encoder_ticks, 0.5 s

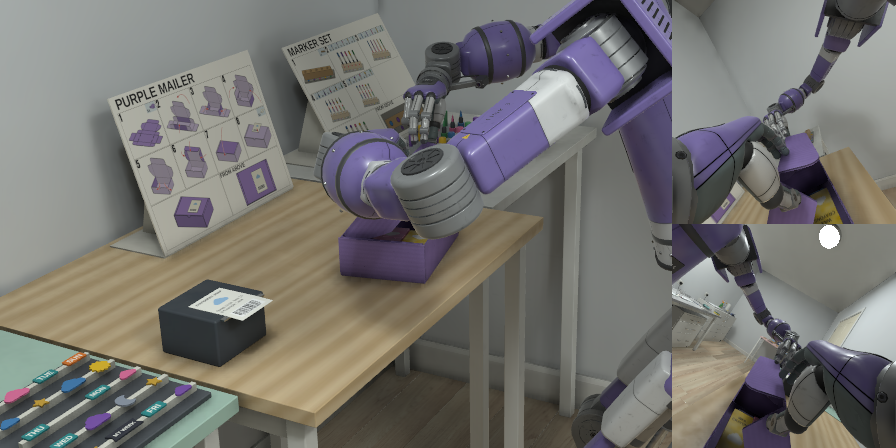R joints 70 66 -59 103 145 -57 -85, 413 -136 963, -4 59 -81, 2 81 59, 54, tips 15 13 124, 24 82 125, 7 81 125, -10 40 66. L joints 76 55 -69 108 137 -43 -72, 407 34 954, -9 -59 -80, -7 81 -59, 52, tips 15 -14 124, 23 -79 125, 7 -83 126, -10 -40 65. Torso joints 436. Base. Camera -145 1705 1548, 35 -87 -36, -93 -35 -5
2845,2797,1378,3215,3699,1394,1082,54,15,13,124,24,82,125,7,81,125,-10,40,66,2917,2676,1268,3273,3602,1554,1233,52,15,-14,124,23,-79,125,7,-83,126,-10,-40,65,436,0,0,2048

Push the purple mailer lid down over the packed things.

3074,2587,1231,3068,3461,1376,1368,54,15,12,124,24,82,125,6,81,125,-10,40,66,2943,2664,1225,3227,3663,1502,1330,45,16,-19,124,23,-78,125,7,-79,125,-10,-40,61,435,0,0,2048
